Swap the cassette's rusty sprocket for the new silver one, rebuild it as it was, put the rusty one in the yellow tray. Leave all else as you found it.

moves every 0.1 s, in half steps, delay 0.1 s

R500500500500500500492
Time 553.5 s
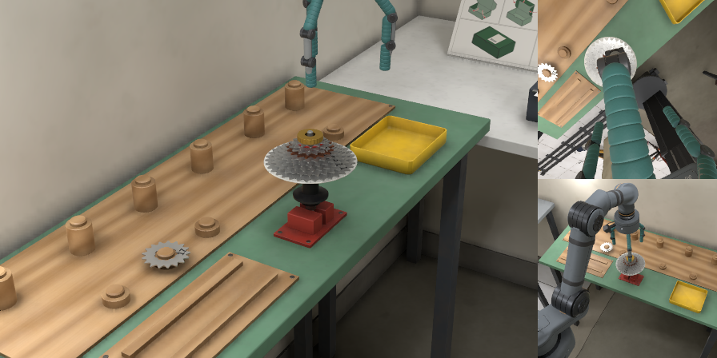C528 R524624567500600501556499583128e567534530

R496502501500518500500
R490506503500544500484
R483508504500564500500
R482510506500572500489
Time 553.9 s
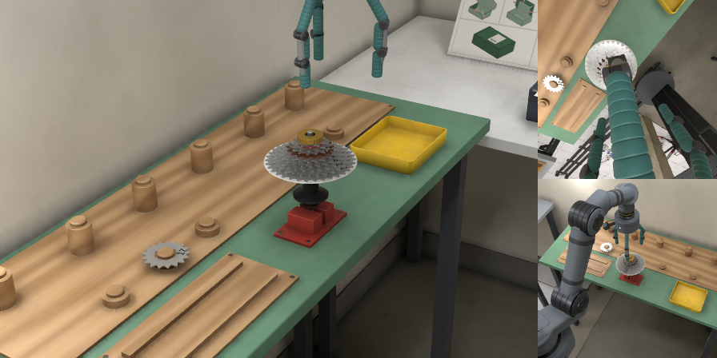C528 R522625567500600500573499569111e566535530

R483512504500576500500
R485514503500578500485
R485516503501578502500
R486518505501578502485
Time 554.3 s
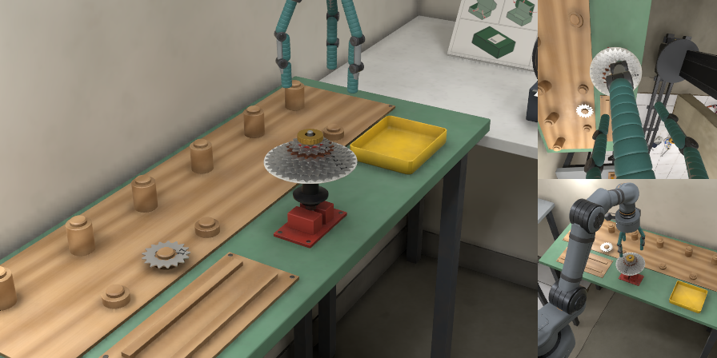C528 R518628568500600500600500509093e561537531

R488518504500578500500
R490516503500578500486
R491518501500576500500
R494518502500578500485
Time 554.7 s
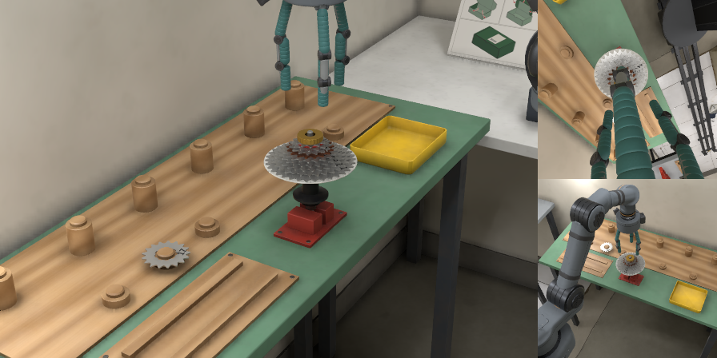C528 R516632569500600500588500452075e557539531

R494518502502578499500
R494520502502578499486
R494522502500578500500
R496522501500578500488
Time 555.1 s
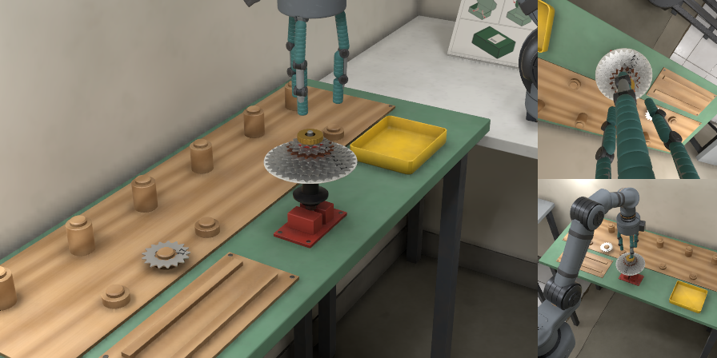C528 R515637569500600500545500411056e554541531

R497522502500572500500
R498520501500562500500
R500514500500542500500
hold
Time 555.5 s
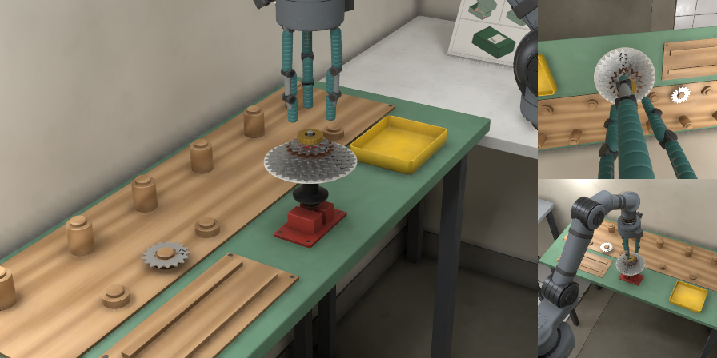C528 R514641569500600499501499400051e552542531

R500500500
hold
hold
R500504500502508499500
R500512500502518499497
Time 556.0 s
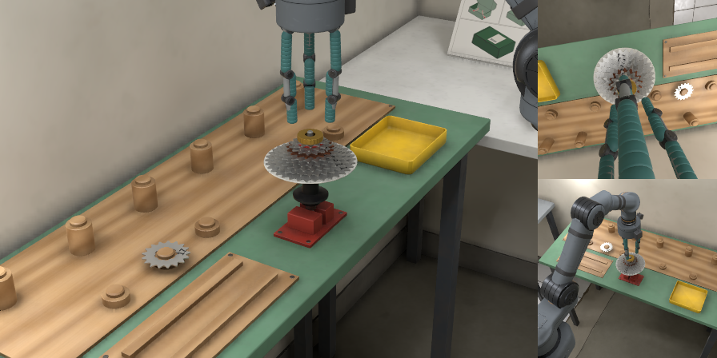C528 R514641569500600500499500400051e552542531

R500518500500526500500
R498522501500532500500
R498524501500536500500
R500522500500536500500
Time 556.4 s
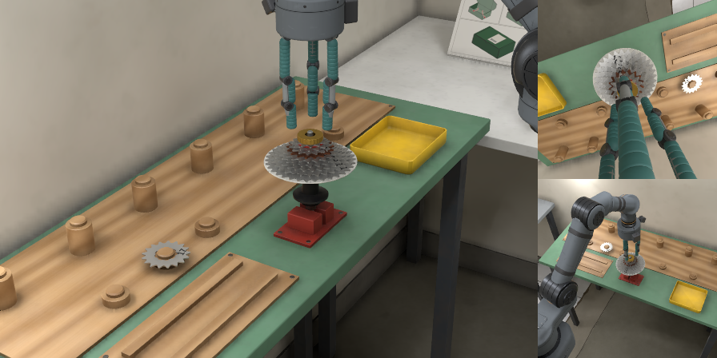C528 R514645569500600500478500403048e550544532

R500520500500532500500
R499518498500528500500
R500512500500520500500
hold
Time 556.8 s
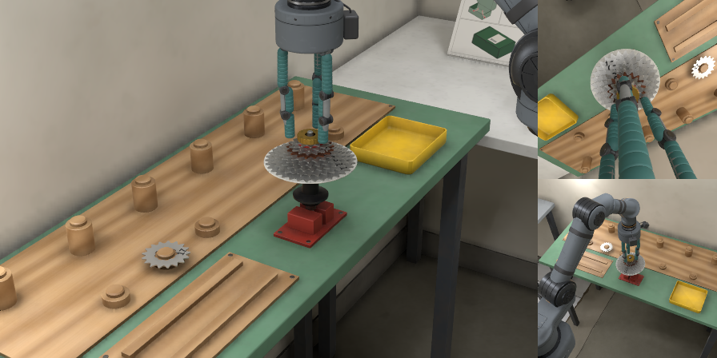C528 R514650569500600500456500410048e549546532

hold
R500500500502500499484
hold
hold
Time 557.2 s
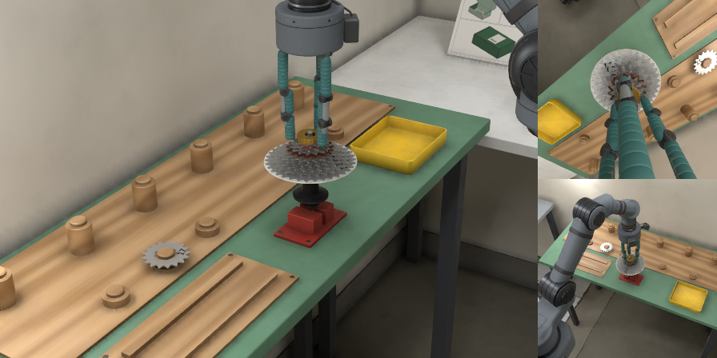C528 R514650569500600500454500411047e549546532

hold
hold
hold
hold
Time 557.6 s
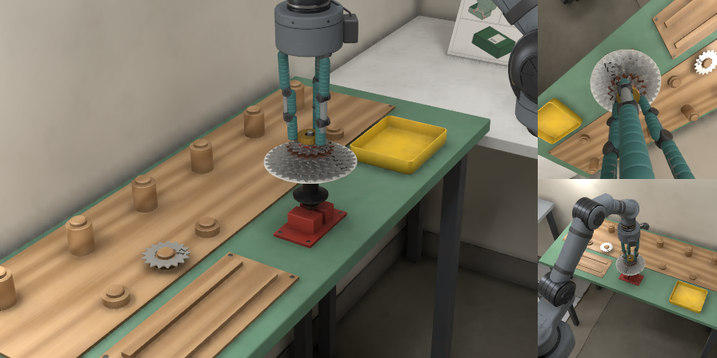C528 R514650569501600500454500411039e548546532

hold
R501500502501454502500
R501500502500408503500
R501500502500392500490
R501500502500392500500
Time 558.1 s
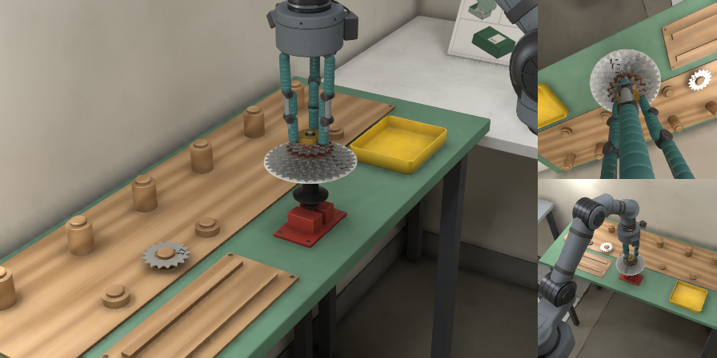C528 R514650569500600500495500400039e549545533

R501500502500392500500
R501500502500392500500
R501500502500392500500
R501500502501394502500e513500511
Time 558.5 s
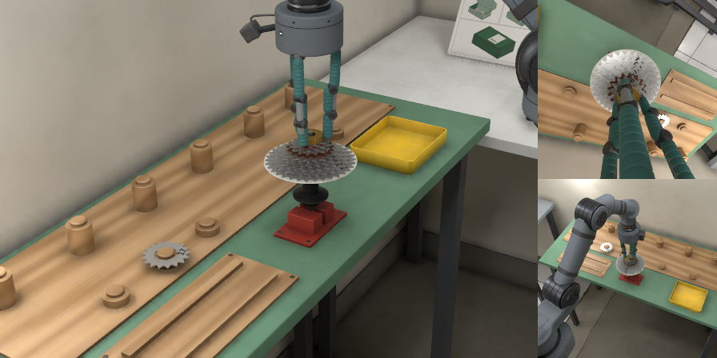C528 R514650569500600500563500422039e550545534

R501500502500392500500
R501500502500392500500
R500500500500394503500
R500500500498394501500
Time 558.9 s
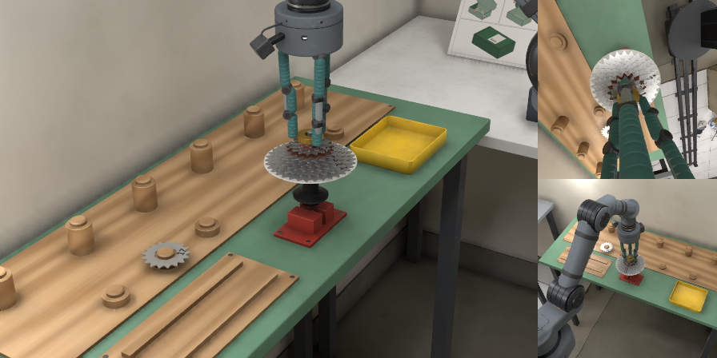C528 R514650569500600500600500492038e552546536

R501500502500392500500
R501500502500392500500
R501500502498394501500
R501500502498394501500
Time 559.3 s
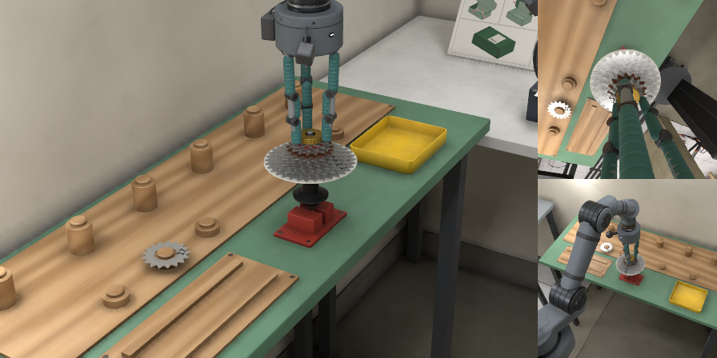C528 R514650569500600500566499575038e554546537

R501500502500394500500
R501500502500392500500
R501500502500392500500
R501500502500394500500
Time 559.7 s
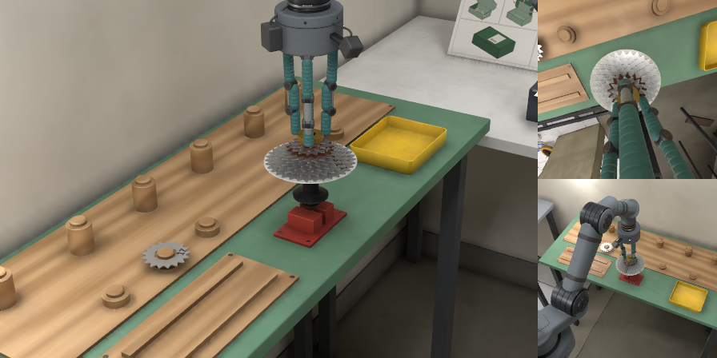C528 R514650569500600500501500600038e554547538

R501500502500394500500
R501500502500392500500
R501500502500392500500
R501500502498400501500
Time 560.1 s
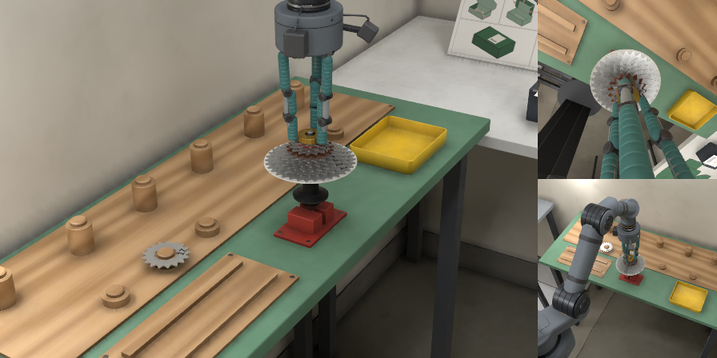C528 R514650569500600500422500562038e556547538

R501500502498438501500
R501500502500480500500
hold
R501500502500500500500
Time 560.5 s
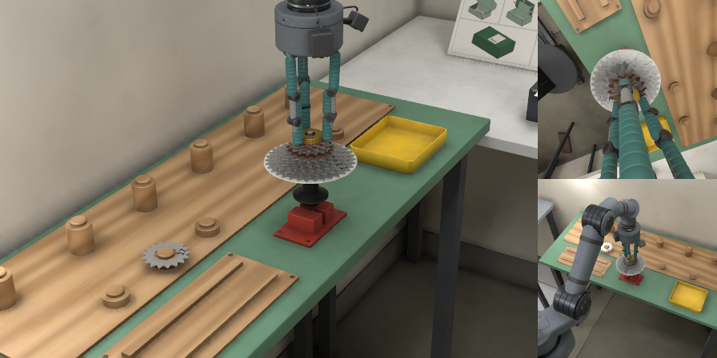C528 R514650569500600500404500528038e556548539

hold
R501500502500500500510
R501500502500500500508
hold
hold
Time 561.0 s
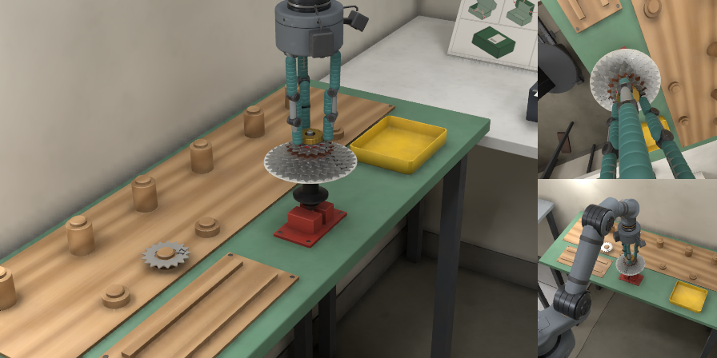C528 R514650569500600500404500528044e556548539

R499500498500508500500
R499500498500546500500
R500500500500586500500
R500500500500604500500
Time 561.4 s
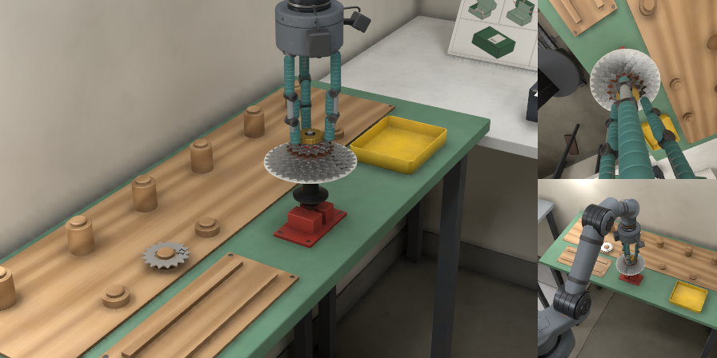C528 R514650569500600500409500542047e556548538

R499500498500606500500
R500500500500608500500
R500500500500608500500
R500500500500606500500
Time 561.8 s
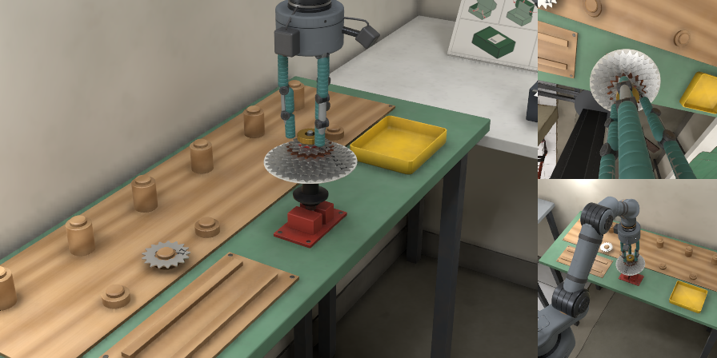C528 R514650569500600500468500595047e555547538

R499500498500606500500
R500500500500606500500
R500500500499606498500
R500500500499606498500e498500501
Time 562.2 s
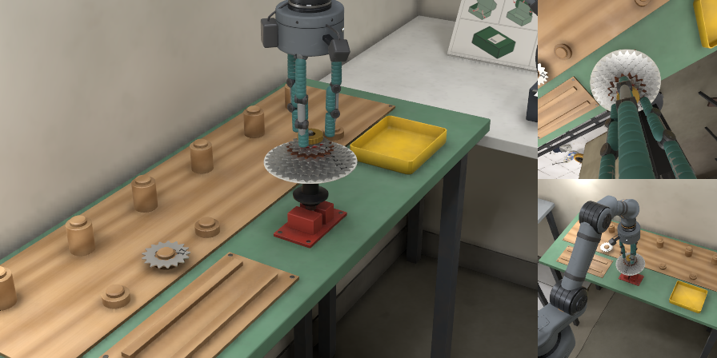C528 R514650569500600500555500583047e553546537

R500500500500606500500
R501500502500608500500
R500500500500608500500
R499500498502606499500
